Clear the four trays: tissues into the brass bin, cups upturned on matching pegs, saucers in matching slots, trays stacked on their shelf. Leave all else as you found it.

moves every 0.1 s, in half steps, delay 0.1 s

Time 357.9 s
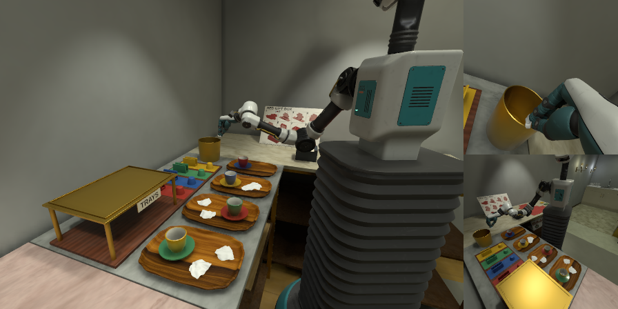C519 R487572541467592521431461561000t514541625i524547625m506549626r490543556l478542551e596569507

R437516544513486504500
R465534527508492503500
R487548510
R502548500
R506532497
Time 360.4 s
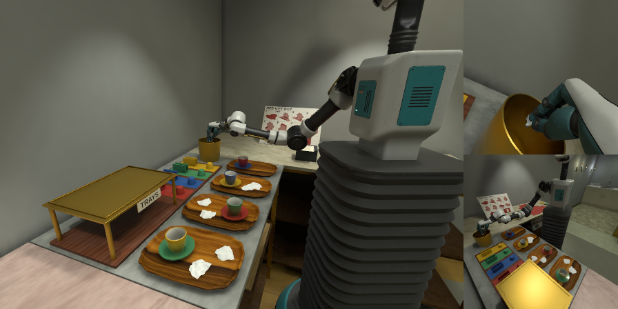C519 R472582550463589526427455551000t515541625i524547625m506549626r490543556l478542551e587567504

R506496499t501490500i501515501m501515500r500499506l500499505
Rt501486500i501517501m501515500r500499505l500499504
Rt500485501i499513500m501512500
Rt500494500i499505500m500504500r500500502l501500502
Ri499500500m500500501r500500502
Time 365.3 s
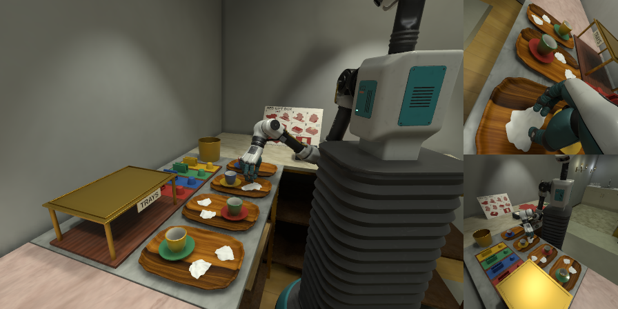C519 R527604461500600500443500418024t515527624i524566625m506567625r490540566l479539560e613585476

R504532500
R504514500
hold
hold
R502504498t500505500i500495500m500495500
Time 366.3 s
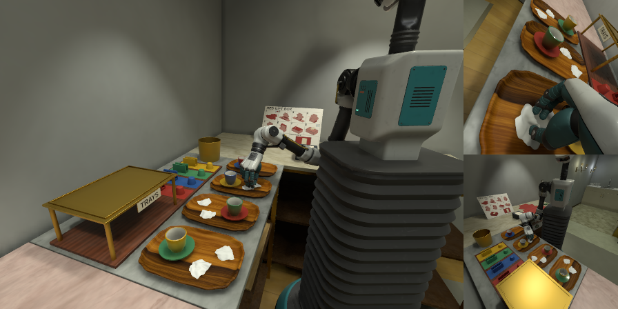C519 R527609462500600500443500418014t515530625i524559626m506559625r490540566l479539560e616585475

Rt500506500i500495500m500495500
Rt500507500i500495500m500495500
Rt500508499i500494500m500495500
Rt500510499i500494500m500494500
Rt500510499i500494499m500494500
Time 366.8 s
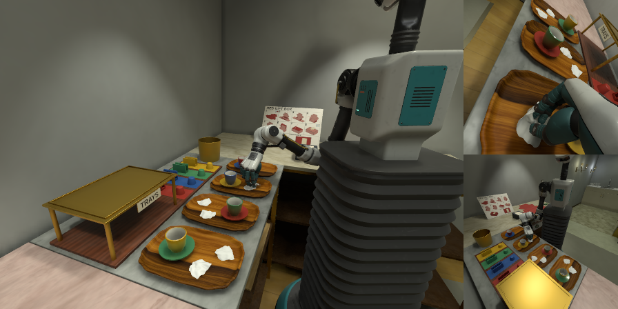C519 R527609462500600501443501418002t515534626i524552626m506551626r490540566l479539560e616585475

Rt500510499
Rt500510498
Rt501515496i498496499m499494497
Rt503530487i495489495m498487492r500500498l500500498
Rt505544476i493482491m497481487r500500497
Rt506546473i494479488m497479485l501500497
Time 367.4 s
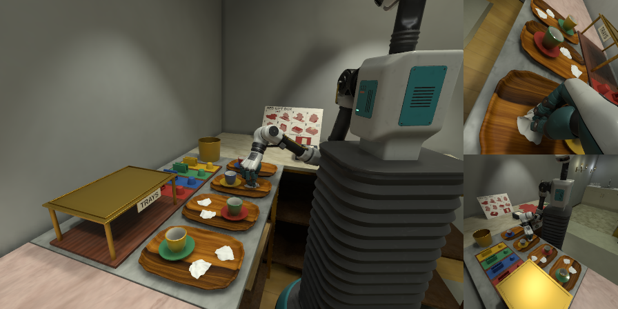C519 R527609462500600501443501418000t515538626i523549625m506548626r490540566l479539559e616585475

Rr500500497
Rt506545474i493480489r500500497l501501497
Rm497479486r500500497
Rr500500497l500500498
Rr499500497l500500498
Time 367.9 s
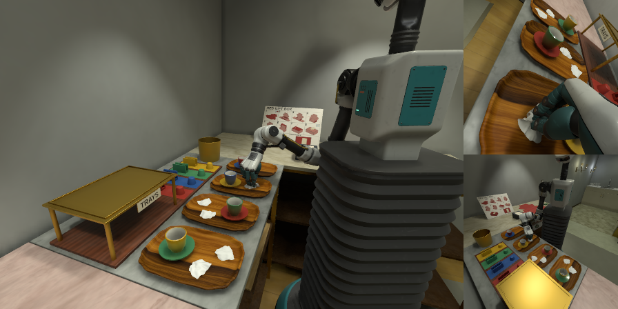C519 R527609462500600501443500418000t515539626i524548625m506548626r491540561l480539555e616585475

Rl500500498
Rr500501498l500501498
R504502498
R504490498l500501499
R504470498r499501499l500501499
R502440500
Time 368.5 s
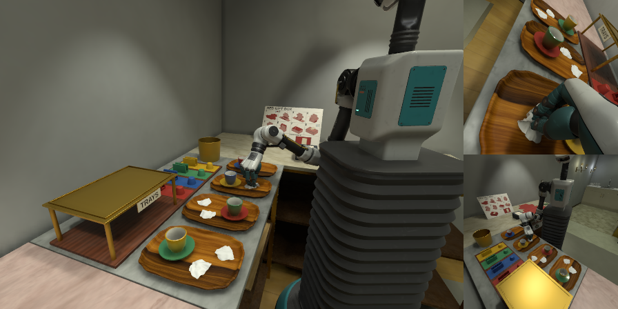C519 R527609462500600501443501418000t515539626i524547625m506548626r491541557l479540552e616585475

R501418506498502502500r500502499l500501499
R492406517498506502500
R486404530499510504500
R477404543497514506500i492481490r499501500
R472404552495516507500
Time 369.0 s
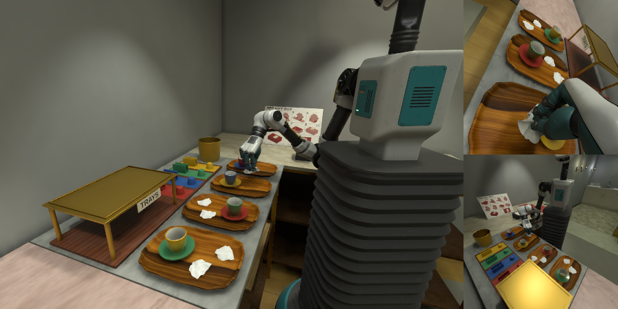C519 R525589465498600500440499420000t515539626i524548625m506548626r490543556l478542551e609582485

R471406558495518507500
R468412563495522509500
R467428571495524511500i492482490
R462444579496526513500
R457464590496528513500
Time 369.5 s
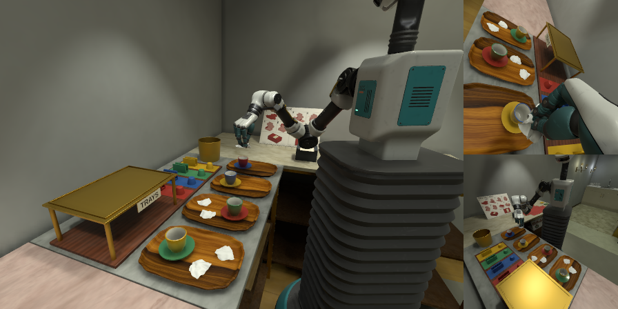C519 R516567479491600496428491431000t515539626i525547625m506548626r490543556l478542551e603566516

R454478599496532515500i492481490
R450490603494534515500
R450496603494534517500
R448498603494534517500
R448500601494534517500m497480486
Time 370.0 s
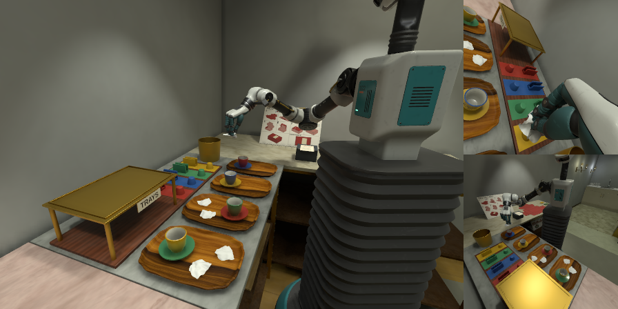C519 R502562503479598495414479453000t515539625i524547625m506548626r490543556l478542551e609548533

R448502601494534515500
R448506599496534515500
R448510597496534517500
R449518593494532517500
R449528591494532515500
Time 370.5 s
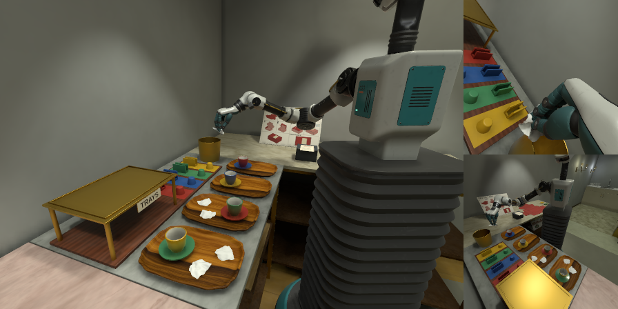C519 R487563528466594498408466480000t515540625i524547625m506547625r490543556l478542551e605549532

R452538585496530515500
R459548574498528512500
R469554556497522510500
R484560532499514506500
R495556511
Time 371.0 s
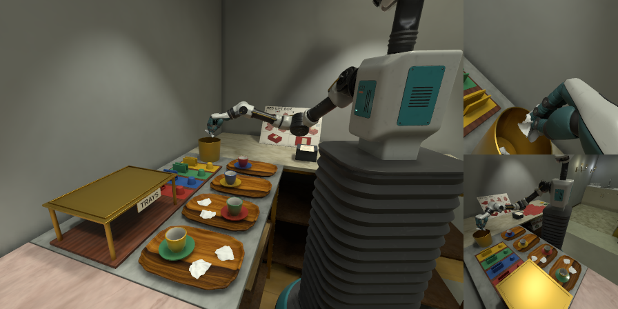C519 R474573549456590502410456504000t515540625i524547625m506547625r490543556l478542551e595555524

R502544502
R506526497500502502500
hold
hold
hold
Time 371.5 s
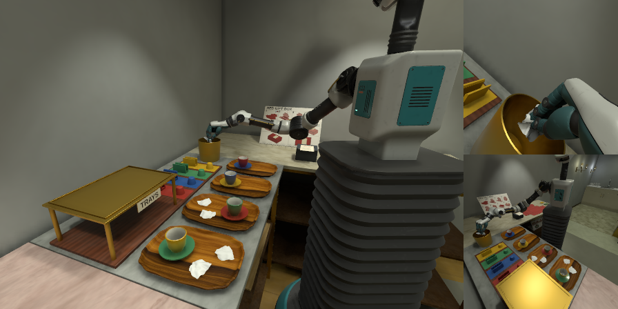C519 R472582551455589503411455507000t515540625i524548625m506547625r490543556l478542551e594558520

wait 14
R506496499t504534482i495488494m498488491r500499501l500499501
Rt501511494i499503499m500503497r500498505l501499503
Rt500492499i500510500m500515500r500499506l501497506
Rt499487500i500516501m500517501r500499504l501499505
Rt499484501i499514500m500515502r500500502l500499503
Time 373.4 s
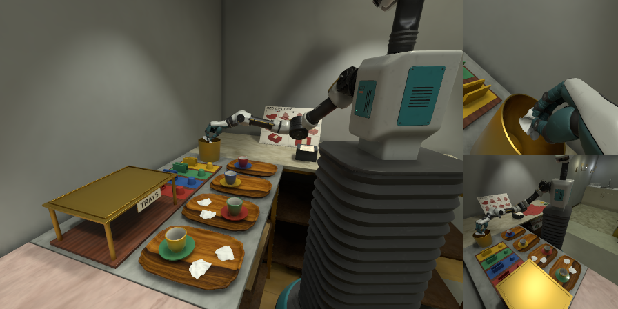C519 R472582551455589503411455507002t516539623i524555625m506557624r490541561l479539555e594558520

Rt500493500i499507500m500505500r500500502l500500502
Rt500499500i500501500
Rm500498500r500500502l501500502
R508496499i500499500r500500502
hold
Rr500499501l500500501
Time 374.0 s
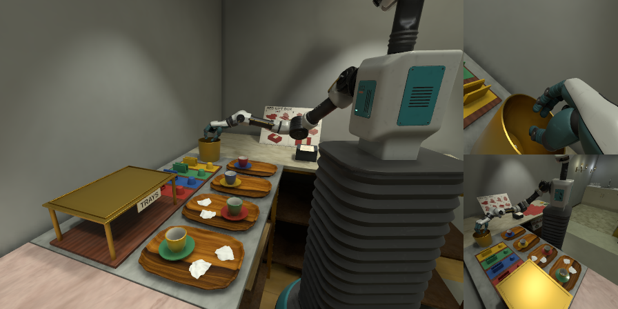C519 R472582551455589503411455507021t515529624i524565626m506564625r490541565l479539559e594558520

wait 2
R506486499
R508476499
R509462493502500498500
R516456484501498494500
R529458456500492486500
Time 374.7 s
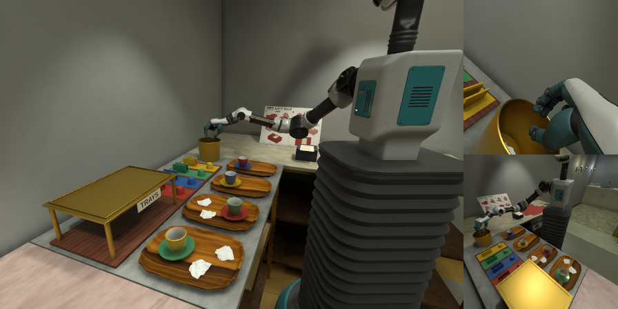C519 R473577550456590504411456506020t515529624i524565625m506564625r490540566l479539560e594557521

R541472426501486476500
R549484409502484469500
R553492405502482468500
R553500405502482468500
R549510407500482468500
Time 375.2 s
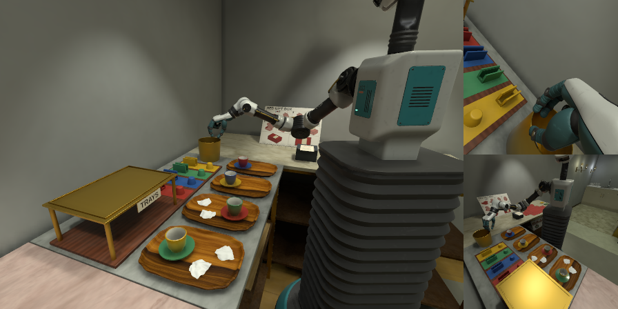C519 R483573531476597501403477494020t515529624i524565625m506564625r490540566l479539560e596557522

R541536422500486472500
R532562437501488478500
R526582452500492484500
R522584463500494488500
R517566474501496492500
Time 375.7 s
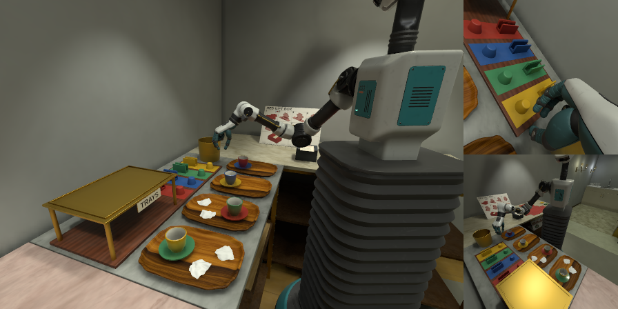C519 R492586514496600500401496484020t515529624i524565625m506564625r490540566l479539560e595565512

R512542484499496494500
R509518493
hold
R504498500
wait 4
R504498501
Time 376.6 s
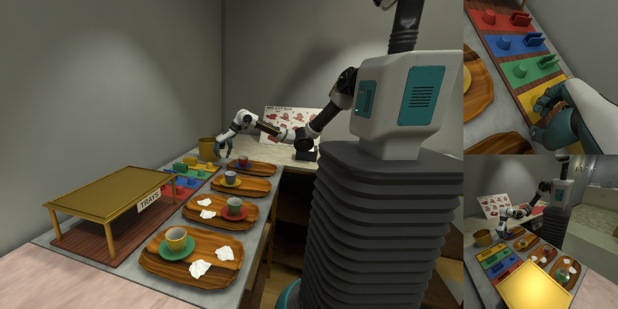C519 R494594511500600500402500481020t515529624i524565625m506564625r490540566l479539560e596569507

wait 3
B499500503
B498501513
B496503528
B494505543
B491505554
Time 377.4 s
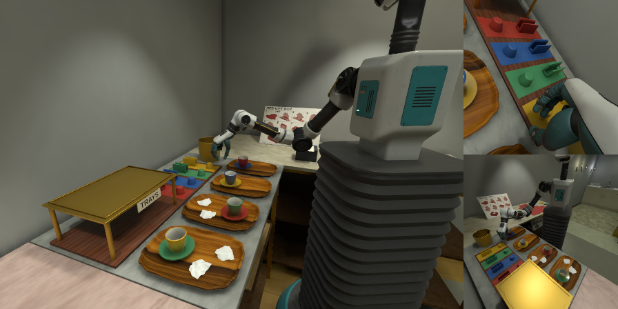C519 R490594503500600500403500475020t515529624i524565625m506564625r490540566l479539560e593569505

B489506563
B487507571
B487508574
B489508572
B490507568
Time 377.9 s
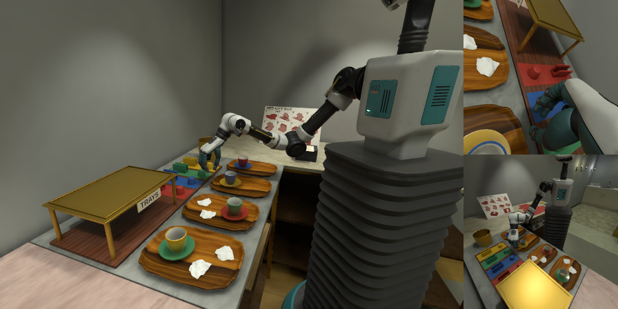C519 R481594462500600500412500452020t515529624i524565625m506564625r490540566l479539560e579570487

B491505562
B492504552
B494503541
B496502528
B498501513
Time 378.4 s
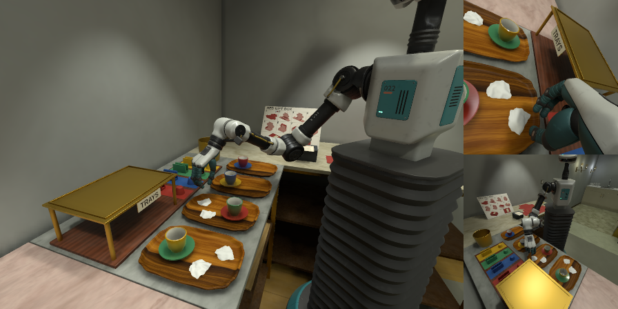C519 R479594430500600500423500436020t515529624i524565625m506564625r490540566l479539560e571570472

hold
hold
R504512501t500498500i500502500m500503500 B500500500
R504526501
R504546501500502500500m500502500
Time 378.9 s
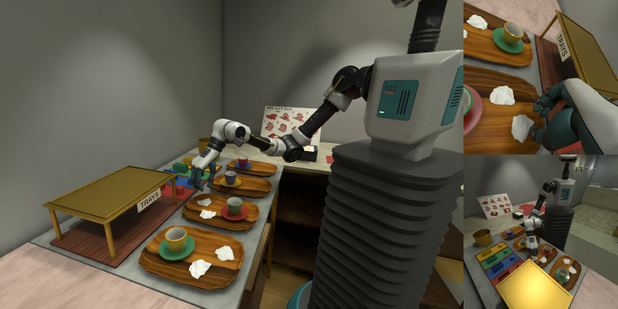C519 R479595428500600500424500435023t515528624i524566625m506566625r490540566l479539560e570570471

R504558501
R504558501
R504548500
R504532500
R504520498
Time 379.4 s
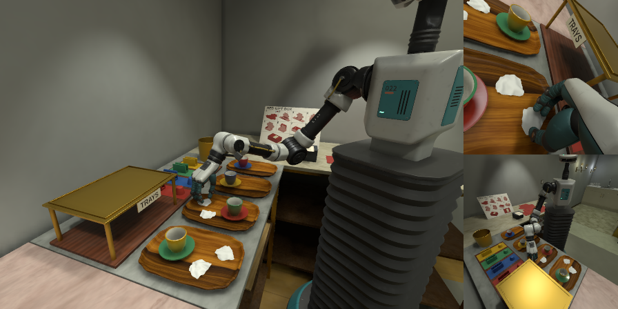C519 R479608428500600500424500435025t515527624i524567625m506567625r490540566l479539560e573573469

R504508498
hold
hold
R504504500t500505500i500495500m500495500
R504506500
Rt500506500i500495500m500495500
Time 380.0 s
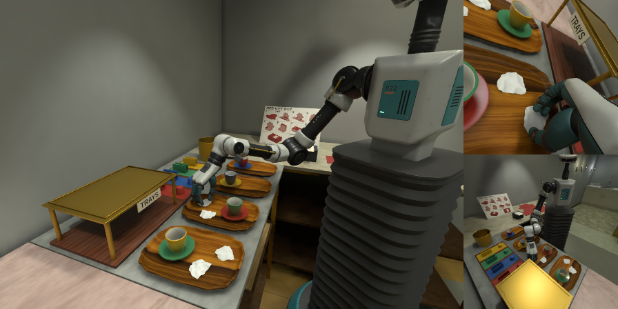C519 R479609428500600500424500435023t515527624i524565625m506566625r490540566l479539560e574573469

Rt500506500i500495500m500495500
Rt500506500i500495500m500495500
Rt500507500i500494500m500495500
Rt500508499i500494500m500495500
R506508497t500509499i500494500m500495500
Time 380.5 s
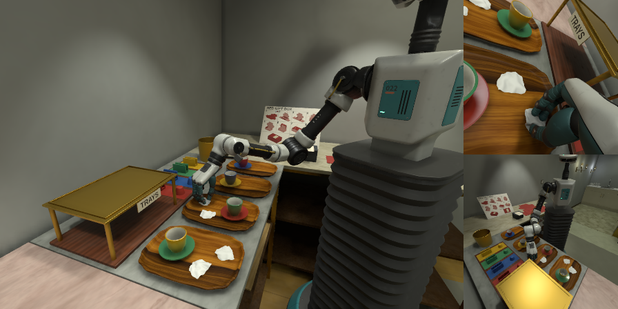C519 R479609428500600500424500435010t515532625i524557626m506557625r490540566l479539560e574573469

Rt500509499i500494499m500495500
Rt500508499i500494499m500494500
Rt501508499m500494500
Rt501508499i500497499
Rt501513496i498496499m499495497l500500499
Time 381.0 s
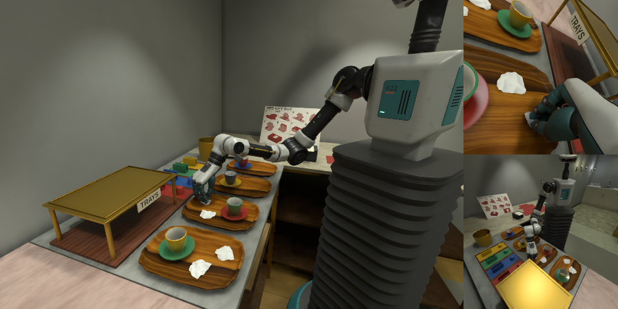C519 R479609428500600500424500435000t515538626i524549625m507550626r490540566l479539560e574573469

Rt503529487i496489495m498487492r500500498l500500498
Rt506542477i493481491m497481487r500500497l501500497
Rt507545474i493481490m497479486r500500497
Rr500500497l501501497
Ri493481490r500500497
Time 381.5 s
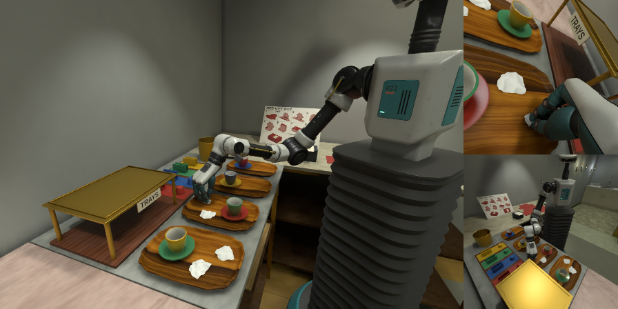C519 R479609428500600500424500435000t514539625i524547625m506549626r490540563l479539557e574573469

Rr500500497l501501498
Rr500501497l500500498
R504504498l500500498
R504492498r500501497l500500498
R506474497l500501498
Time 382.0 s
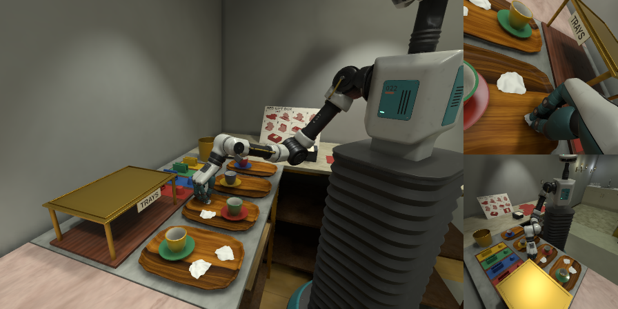C519 R479609428500600500424500435000t515540625i524548625m506549626r490541559l479540553e574573469

R504444500r500501498
R503418506502504500500r500501499l500501499
R497406521504512498500r500501499
R489404538505520495500
R483406555505528493500
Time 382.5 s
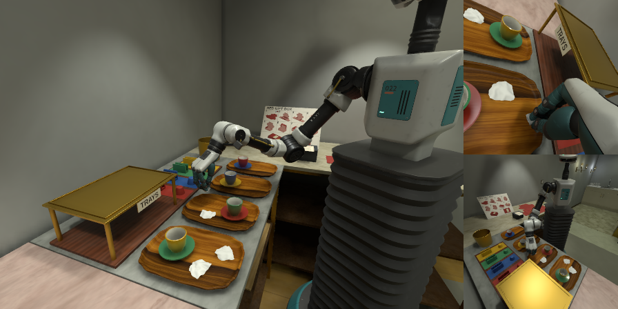C519 R479595430501600501421501438000t515541625i524548625m506548625r490542556l478541551e570570472

R478406565507534493500
R479408571509536493500
R479414573509538493500r499501500
R480426579509540495500
R481442589510544497500
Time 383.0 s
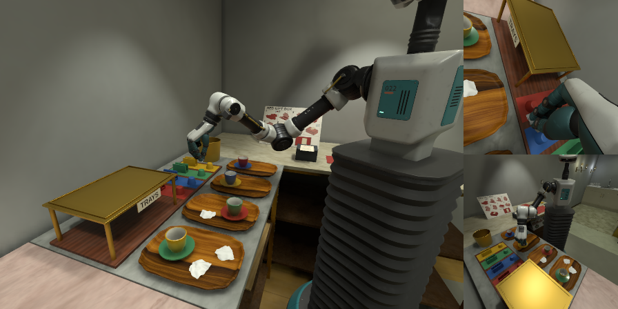C519 R473572447507600506407509463000t515541625i524548625m506548625r490543556l478541551e559559479

R484462599512548499500
R487478608512554500500
R488488614512556502500
R488494616512556502500
R493498618515556506500
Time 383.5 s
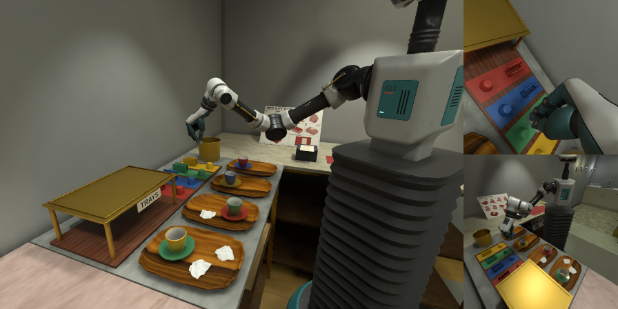C519 R468562472512599510401511507000t515542625i524549625m506548625r489543556l478541551e556550487

R497500619515558508500
R505500618516556514500
R511500620516556516500
R515502621517556520500
R519504619519556522500
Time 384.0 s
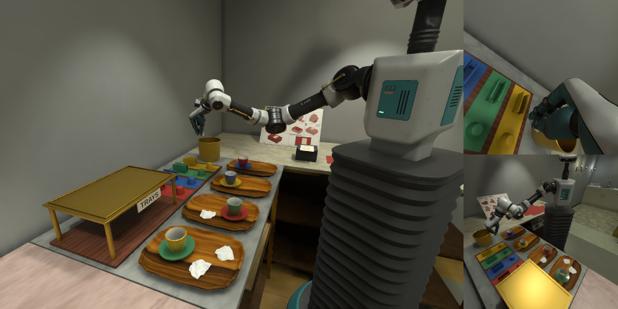C519 R466562503510598516416500554000t515542625i525549625m506548625r489543556l478541551e558544497

R521508618519556526500
R525512616522556528500
R530522613522552530500
R534532607524550531500
R535542598522546531500
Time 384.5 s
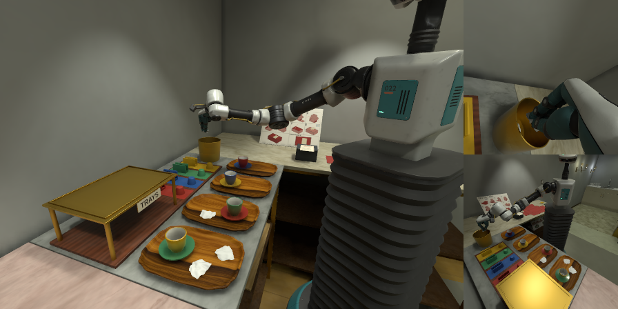C519 R469565533500595530453473584000t515542625i525549625m506548625r489543556l478541551e563542505

R532552581520538528500
R527558551515524520500
R519558524507514511500
R513544508
R510526501502502502500
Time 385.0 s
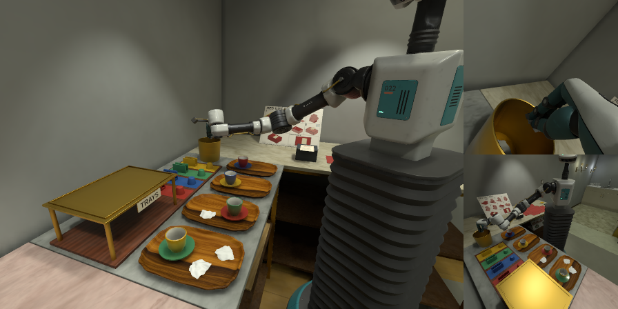C519 R473578551492589544483455588000t515542625i525549625m506548625r489543556l478541551e566548502

R512510500t506542475
R512500500
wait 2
Rt506541476i492480490m497481487
R512492500t504528485i496489495m499490492r500499502l500499501
Rt501505496i499505500m500506498r501498506l501499503
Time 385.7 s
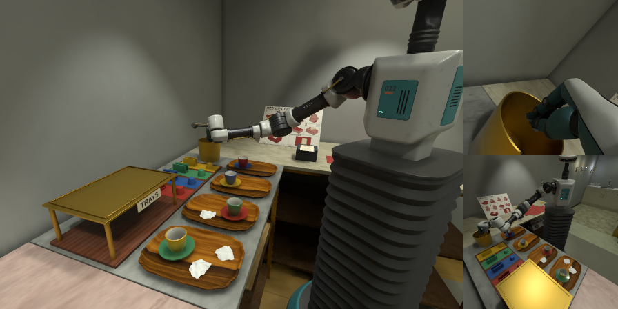C519 R473582551492589545484454588000t515542625i525549625m506548625r489543556l478541551e565550500

Rt500489500i499511500m501515500r501496506l501498507
R510494503t500484500i498513499m502516501r500499507
Rt499484501i498513499m501513501r500500504
Rt500494500i499506500m500504500r500501503l500500502
Rt500499501
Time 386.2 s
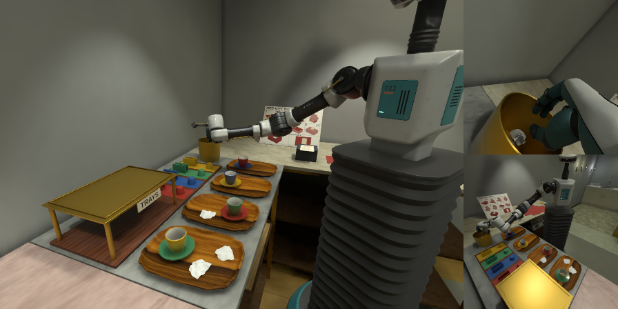C519 R473582551492589545484454588019t515530624i523563625m507565625r490540565l479539558e565550500

Rt500501501m500498501l500500501
hold
Rt500501500m500499500
hold
R512492500
R512484500
R512472499500500502500
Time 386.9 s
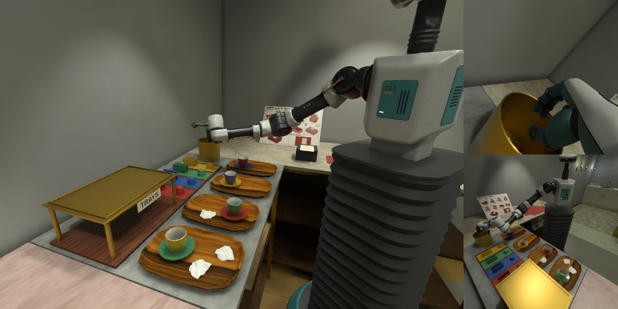C519 R473582551492589545484454588020t515529625i523565625m507564625r490541566l479539559e565550500

R513462488500496500500
R514462470498488498500
R515474440496478497500
R517490411495468493500
R517502395495462491500
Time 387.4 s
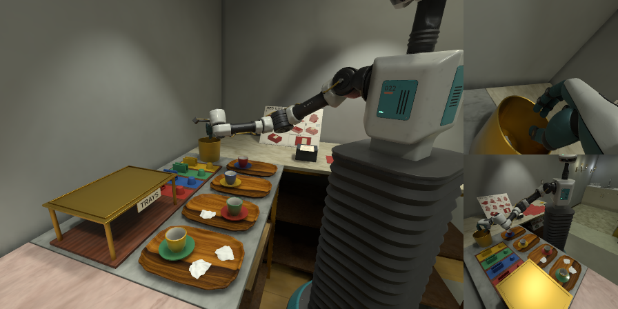C519 R473576544490590543476456586020t515529625i523565625m507564625r490541566l479539559e569547506

R516508389495458489500
R516510387493458489500
R514510387493458489500
R512510388493458489500
R512510388493458489500
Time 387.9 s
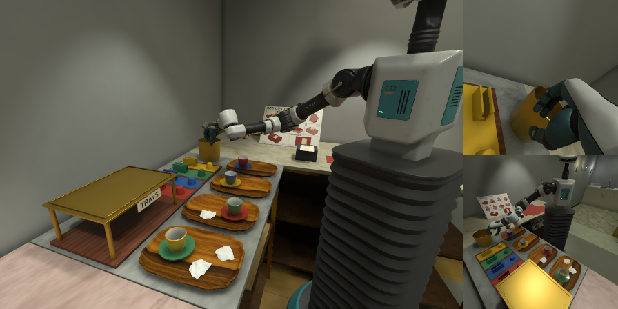C519 R476578516485593534443463574020t515529625i523565625m507564625r490541566l479539559e575548510

R512510388493458489500
R512510386493458489500
R512512386495458489500
R512514386495458489500
R512516388495460489500
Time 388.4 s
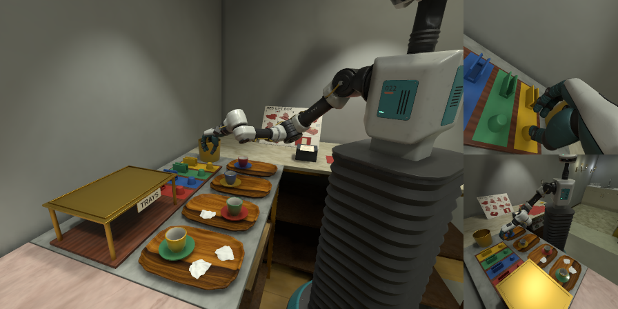C519 R478581487484596524417474550020t515529625i523565625m507564625r490541566l479539559e578560500

R512518386493458489500
R512520386493458491500
R510520388495458491500
R510520390495460489500
R510520386495458489500
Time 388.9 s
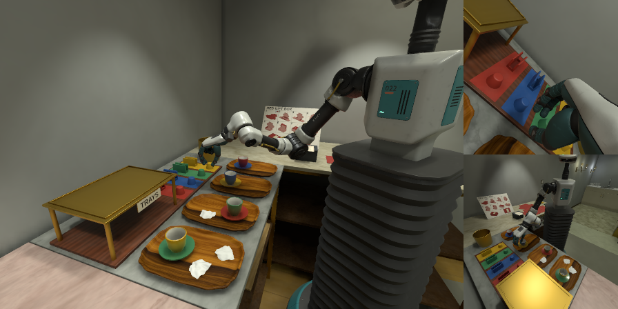C519 R480585459486598514403484518020t515529625i523565625m507564625r490541566l479539559e579572481

R512522386495458489500
R510520388495458489500
R510520386493458489500
R510520388493460491500
R511520392495462491500
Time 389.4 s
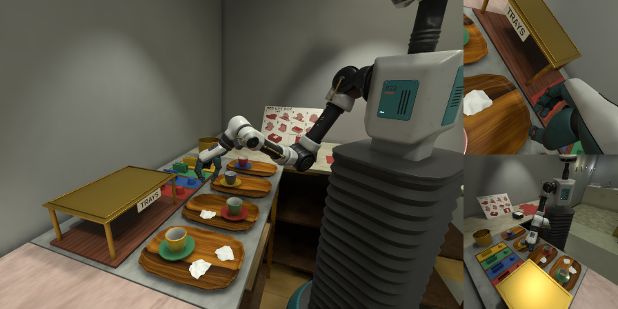C519 R482590430494600505402495483020t515529625i523565625m507564625r490541566l479539559e578577458

R510518404495466491500
R507512429495474493500
R507508457498484496500
R505504479498492500500
R505502493
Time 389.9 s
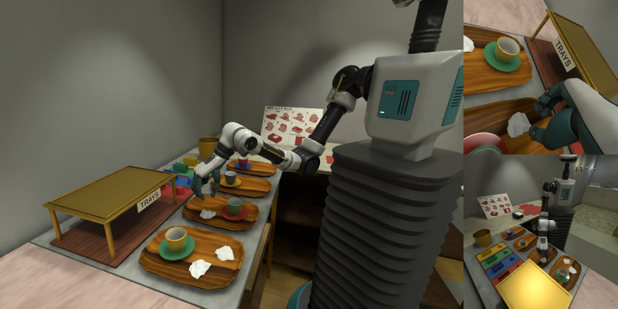C519 R484594409500600500409500459020t515529625i523565625m507564625r490541566l479539559e577576444

hold
hold
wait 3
R503502496
hold
hold
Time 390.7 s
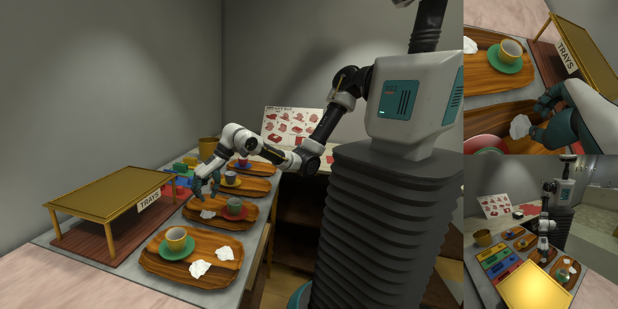C519 R484594409500600500409499458020t515529625i523565625m507564625r490541566l479539559e577576443

hold
R506524497t500498500i501502500m500503500
R506548497
R506566499
R504566500
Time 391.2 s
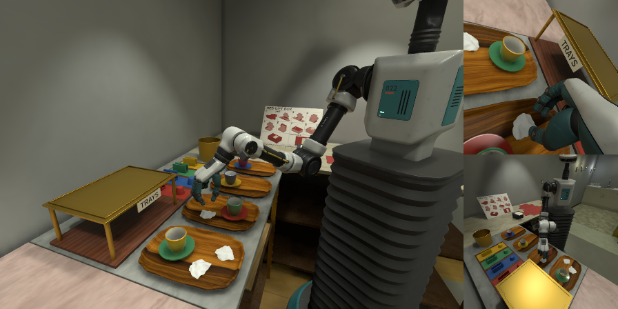C519 R484599408500600500409500458023t515528625i524566625m507566625r490541566l479539559e579577444

R504554500
R504534498
R504514498
hold
R504506500
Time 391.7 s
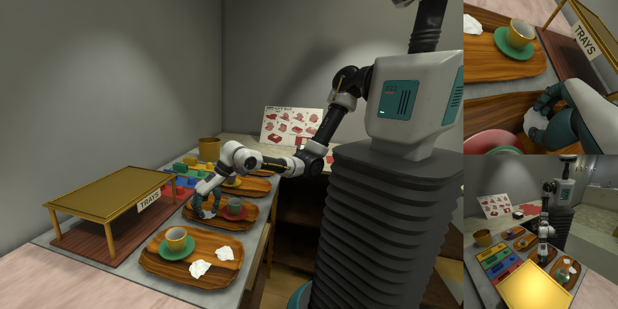C519 R484609408499600499409499458025t515527625i524567625m507567625r490541566l479539559e581578444

hold
Rt500499500
Rt500506500i500496500m500495500
R504504498
Ri500496500m500495500
R504504498t500507499i500496500m500495500
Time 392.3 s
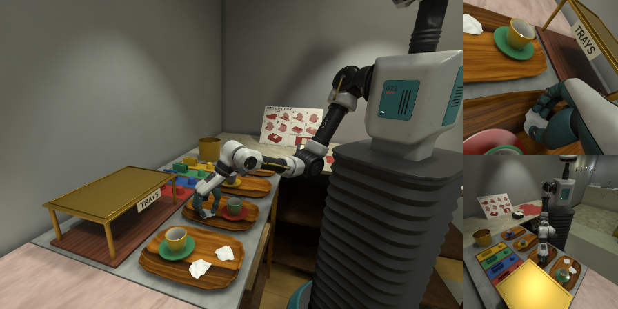C519 R484609408500600500409500458018t515530625i524563625m507563625r490541566l479539559e581578445

Rt500507499i500496500m500495500
Ri500496500m500495500
Rt500505500i500496500m500495500
Rt500504500i500495500m500495500
Rt500505500i499495500m500495500
